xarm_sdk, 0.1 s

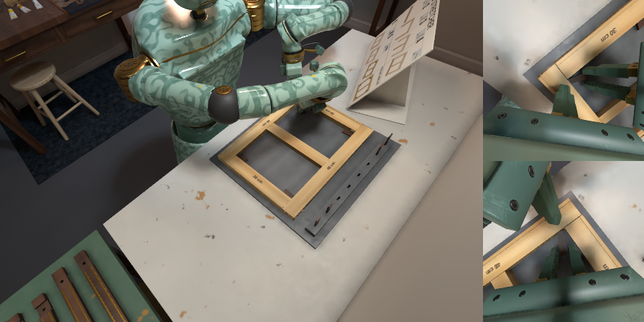R 485 137 32, -42 18 -89, 39 92 0, 22. L 426 159 48, 22 -6 -97, 62 -76 19, 0. Base. Camera 835 -448 688, -44 36 -82, 70 71 -7
right.set_servo_cartesian([484.9, 136.6, 32.1, 180.0, -27.5, 156.8])
right.set_gripper_position(167)
left.set_servo_cartesian([426.2, 159.3, 48.3, 168.8, -7.4, 40.9])
left.set_gripper_position(0)
base.move(0.0, 0.0, 0.0)

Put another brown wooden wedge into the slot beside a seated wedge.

right.set_servo_cartesian([484.9, 136.0, 45.4, 180.0, -27.4, 156.8])
left.set_servo_cartesian([426.3, 159.3, 48.2, 168.8, -7.3, 40.9])
base.move(0.2, 0.0, 0.0)
